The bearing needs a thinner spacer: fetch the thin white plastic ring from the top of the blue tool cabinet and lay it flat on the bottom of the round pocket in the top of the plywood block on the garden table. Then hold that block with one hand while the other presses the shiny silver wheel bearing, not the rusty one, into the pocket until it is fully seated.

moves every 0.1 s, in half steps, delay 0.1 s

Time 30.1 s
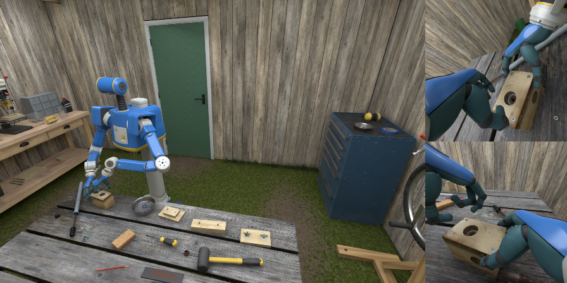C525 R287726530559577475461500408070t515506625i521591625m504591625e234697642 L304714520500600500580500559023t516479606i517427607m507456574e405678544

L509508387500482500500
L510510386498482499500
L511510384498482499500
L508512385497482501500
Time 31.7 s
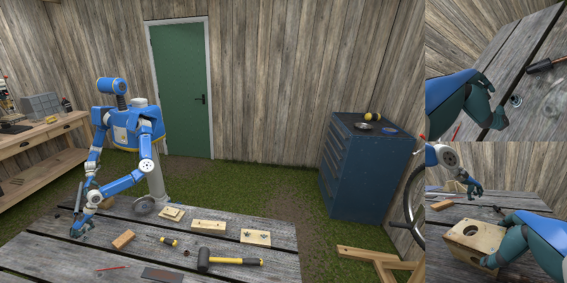C525 R287726530559577475461500408070t515506625i521591625m504591625e234697642 L309732452500600500557500582023t516479606i517427607m507456574e383674529

hold
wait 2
L491510509t501495500i501505500
L481526515
L480536517i500505500
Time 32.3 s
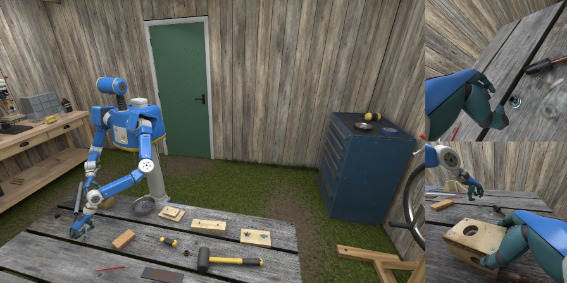C525 R287726530559577475461500408070t515506625i521591625m504591625e234697642 L308733452500600500557500582019t517477606i517429607m507456574e382674529

L484534514t500498500i500505500
L489530508i500505500
L495526506t500498500i500505500
L498518504t500497500i500505500
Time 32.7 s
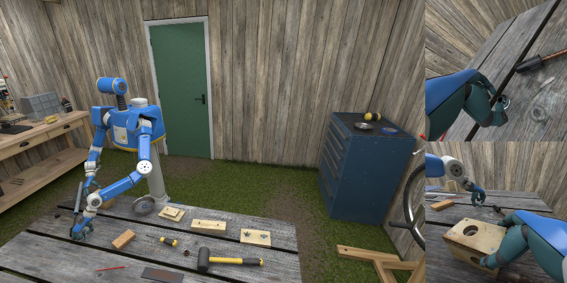C525 R287726530559577475461500408070t515506625i521591625m504591625e234697642 L305741454500600500556500583013t517474606i518436608m507456574e378677531

L498514504t501496500i501505500
L499506502t500496500i500502500
Lt501496500i500499500
Lt500498499i500503499m500500499
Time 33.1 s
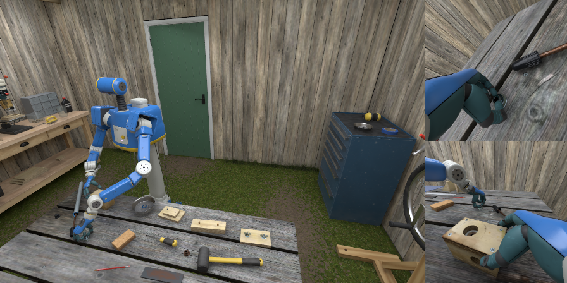C525 R287726530559577475461500408070t515506625i521591625m504591625e234697642 L305743454500600500557500582007t517470607i518439608m507456574e377678531

Lt500496497i501508496m500500497
Lt500493496i502511495
Lm500500497
Lm500500497
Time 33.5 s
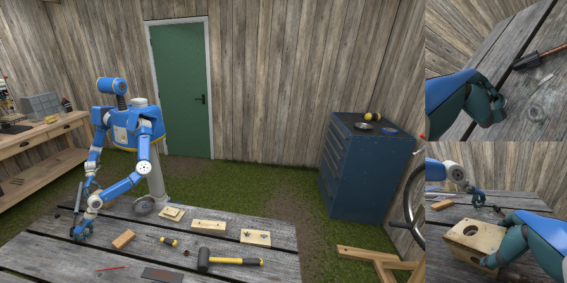C525 R287726530559577475461500408070t515506625i521591625m504591625e234697642 L305743454500600500557500582006t518469606i518440608m507456572e377678531

Lt500496498i501507497m500500497
Lt500497498m500500497
Lm500500497
Lm500500497
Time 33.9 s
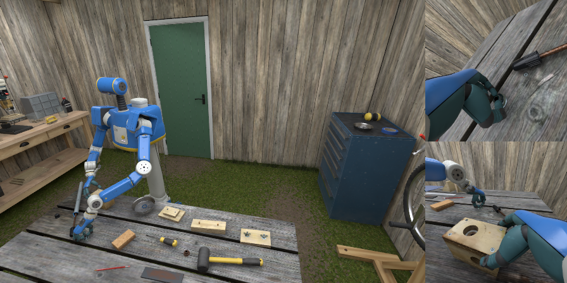C525 R287726530559577475461500408070t515506625i521591625m504591625e234697642 L305743454500600500557500582006t518469606i518439608m507456568e377678531

L501490503m500500497
L501472503t500496498i502508497m500500497
L499450506499502502500t499497498i501507497m500499498
L497432519499504502500t500497498m500499498
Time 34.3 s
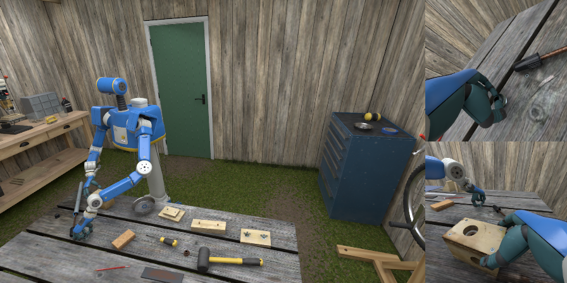C525 R287726530559577475461500408070t515506625i521591625m504591625e234697642 L305740454500600500557500582006t518469607i518440609m507456564e378678531

L499426538499506502500
L497424562499512502500t500496498i502508496e554488505
L496428581496516503500t500495497e558490510
L494432594496518503500t500494497i502509495
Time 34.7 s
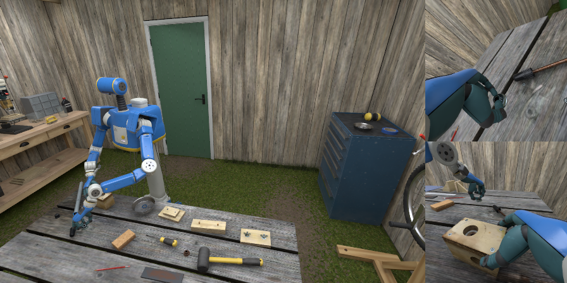C525 R287726530559577475461500408070t515506625i521591625m504591625e234697642 L304726463499600499562502579006t518469607i518440609m507455562e386676531

L492434602498520504500t500493496i502510494
L492442606499520502500t500492496i502511494
L492454611499520502500i501512493
L491464613498520504500
